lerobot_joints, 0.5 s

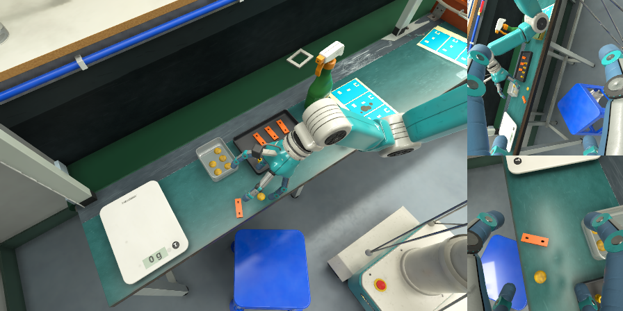R joints 15 19 23 114 16 -91 136, 490 -480 111, 63 -16 -76, -69 -56 -46, 104, tips 0 -60 124, 58 0 125, 0 58 125, -58 0 125. L joints 54 35 -26 97 -65 87 -156, 402 61 295, -38 -80 -47, -82 53 -24, 126, tips 0 73 123, 73 0 123, 0 -73 123, -73 0 123. Torso joints 406. Camera 631 -282 683, -21 -43 -88, -85 53 -6
{"right_j1.pos": 14.6, "right_j2.pos": 19.2, "right_j3.pos": 23.5, "right_j4.pos": 113.8, "right_j5.pos": 15.7, "right_j6.pos": -90.7, "right_j7.pos": 136.2, "right_grip.pos": 82, "right_thumb_x.pos": 0.0, "right_thumb_y.pos": -59.6, "right_thumb_z.pos": 123.9, "right_index_x.pos": 57.8, "right_index_y.pos": 0.0, "right_index_z.pos": 124.8, "right_middle_x.pos": 0.0, "right_middle_y.pos": 57.8, "right_middle_z.pos": 124.8, "right_ring_x.pos": -57.7, "right_ring_y.pos": 0.0, "right_ring_z.pos": 124.8, "left_j1.pos": 53.9, "left_j2.pos": 34.7, "left_j3.pos": -25.6, "left_j4.pos": 97.3, "left_j5.pos": -65.1, "left_j6.pos": 87.2, "left_j7.pos": -156.3, "left_grip.pos": 100, "left_thumb_x.pos": 0.0, "left_thumb_y.pos": 72.7, "left_thumb_z.pos": 123.1, "left_index_x.pos": 72.8, "left_index_y.pos": 0.0, "left_index_z.pos": 123.1, "left_middle_x.pos": 0.0, "left_middle_y.pos": -72.8, "left_middle_z.pos": 123.1, "left_ring_x.pos": -72.8, "left_ring_y.pos": 0.0, "left_ring_z.pos": 123.1, "t1.pos": 406.1}

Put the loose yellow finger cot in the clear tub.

{"right_j1.pos": 9.8, "right_j2.pos": 16.4, "right_j3.pos": 21.4, "right_j4.pos": 111.2, "right_j5.pos": 15.1, "right_j6.pos": -83.0, "right_j7.pos": 135.0, "right_grip.pos": 58, "right_thumb_x.pos": 0.0, "right_thumb_y.pos": -45.1, "right_thumb_z.pos": 123.0, "right_index_x.pos": 39.5, "right_index_y.pos": 0.0, "right_index_z.pos": 123.0, "right_middle_x.pos": 0.0, "right_middle_y.pos": 39.5, "right_middle_z.pos": 123.0, "right_ring_x.pos": -39.5, "right_ring_y.pos": 0.0, "right_ring_z.pos": 123.0, "left_j1.pos": 53.9, "left_j2.pos": 34.6, "left_j3.pos": -25.7, "left_j4.pos": 97.3, "left_j5.pos": -65.2, "left_j6.pos": 87.2, "left_j7.pos": -156.4, "left_grip.pos": 100, "left_thumb_x.pos": 0.0, "left_thumb_y.pos": 72.7, "left_thumb_z.pos": 123.1, "left_index_x.pos": 72.8, "left_index_y.pos": 0.0, "left_index_z.pos": 123.1, "left_middle_x.pos": 0.0, "left_middle_y.pos": -72.8, "left_middle_z.pos": 123.1, "left_ring_x.pos": -72.8, "left_ring_y.pos": 0.0, "left_ring_z.pos": 123.1, "t1.pos": 406.5}
